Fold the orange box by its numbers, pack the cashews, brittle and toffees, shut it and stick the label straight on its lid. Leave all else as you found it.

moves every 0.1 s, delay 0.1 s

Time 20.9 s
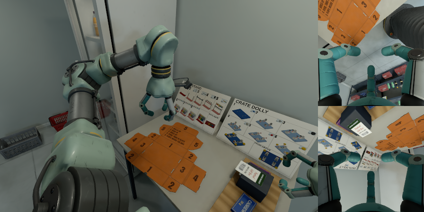C532 R604608316492578561411467530048t500468634i528516634m472516634e622576213 L503574358500600500557500418049t500532634i528484633m472484633e438543361 E555532

R521557451473497494500e499510496
R518549453475497494500e498511497
R516542455477496495500e498510497
R514536458479496496500e498509498
R512531461481496497500e499506497
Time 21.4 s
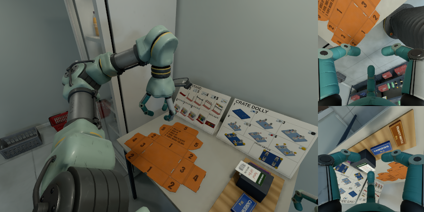C532 R612632296498596528407488535048t500468634i528516634m472516634e622581210 L503574358500600500558500418049t500532634i528484633m472484633e438543361 E555532

R510526465484496498500e499506498
R508521469486496498500e499505498
R507516473489497498500e499505499
R505512478491497499500e499504500
R504509483493498499500e499504500
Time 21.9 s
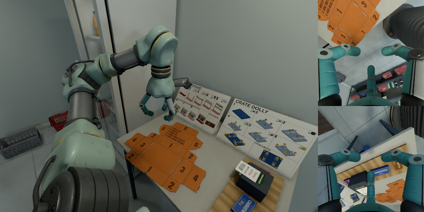C532 R616643282500600506405498531048t500468634i528516634m472516634e622583208 L503574358500600500558500418049t500532634i528484633m472484633e438543361 E555532

R502506488495498500500
R501503492
hold
R500499498
hold
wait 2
